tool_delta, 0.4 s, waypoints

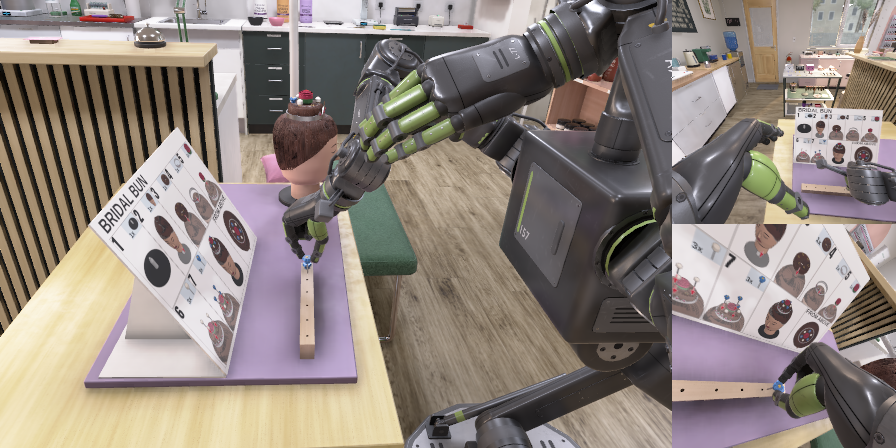R -36 447 714, 7 99 12, -90 1 43, 4, tips 15 34 124, 15 60 126, 7 45 64, -10 43 57, -22 42 52. L 89 146 486, -33 79 51, 90 10 42, 96, tips 15 12 123, 21 -106 124, 4 -106 125, -13 -107 122, -28 -104 102. Base. Camera 1285, 2 47 88, 100 -3 0

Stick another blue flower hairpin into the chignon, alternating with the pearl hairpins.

R448522456498500481496t501508497i501491497m500500499r500500499l500500500 L500500500500500500500
